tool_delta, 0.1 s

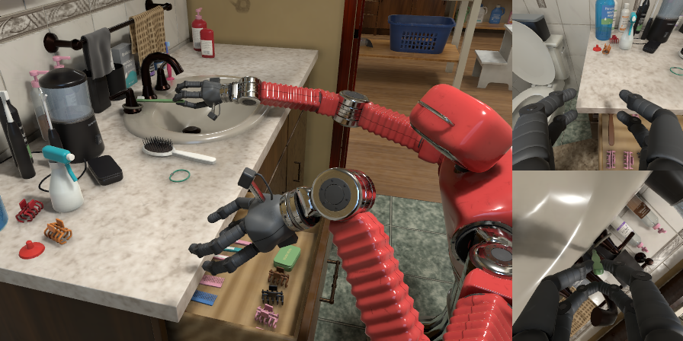R -253 499 1298, -97 13 20, -23 -72 -66, 6, tips 18 -11 146, 18 11 147, -18 5 145, -18 -4 145. L -75 456 536, -81 53 23, 27 0 96, 62, tips 18 39 147, 18 -39 147, -18 -39 147, -18 39 147. Camera 1392, 0 52 86, 100 1 0

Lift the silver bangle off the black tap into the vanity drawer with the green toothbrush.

R502497500502502482494t499529483i502454464m500462470r500539469 L500500500500500500501t500500500i500500500m500500500r500500500
